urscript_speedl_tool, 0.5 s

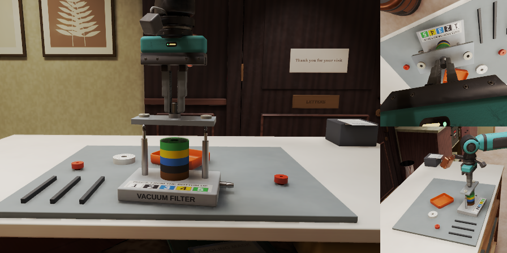R -28 59 563, 0 100 0, -99 0 15, 13. Base. Camera 231, 0 17 99, 100 0 0

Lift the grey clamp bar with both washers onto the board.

speedl(in_tool([-0.104, -0.072, 0.004, 0.00, 0.00, 0.00]), a=5)
rq_move(254)
set_base([0.000, 0.000, 0.000])
